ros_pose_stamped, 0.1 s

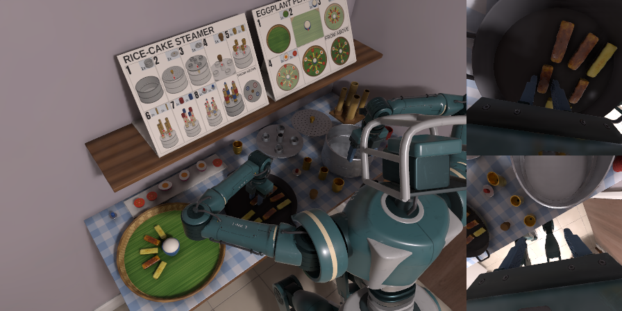R 335 -154 187, 0 0 -100, -4 -100 0, 76. L 398 213 26, 0 0 -100, -91 -41 0, 29. Base. Camera -276 567 1090, 63 -24 -74, -36 -93 0
right_pose: {position: {x: 0.3348, y: -0.1540, z: 0.1874}, orientation: {x: 1.000, y: -0.021, z: -0.002, w: 0.002}}
right_gripper: {position: 0.0760}
left_pose: {position: {x: 0.3982, y: 0.2128, z: 0.0260}, orientation: {x: 0.839, y: -0.544, z: -0.001, w: 0.001}}
left_gripper: {position: 0.0287}
base: {forward: 0.0000, left: 0.0000, turn_left: 0.000}

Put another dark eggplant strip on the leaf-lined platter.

right_pose: {position: {x: 0.3347, y: -0.1540, z: 0.1874}, orientation: {x: 1.000, y: -0.021, z: -0.002, w: 0.002}}
left_pose: {position: {x: 0.3984, y: 0.2126, z: 0.0200}, orientation: {x: 0.839, y: -0.544, z: 0.000, w: 0.001}}
left_gripper: {position: 0.0273}
base: {forward: 0.0001, left: 0.0000, turn_left: 0.000}
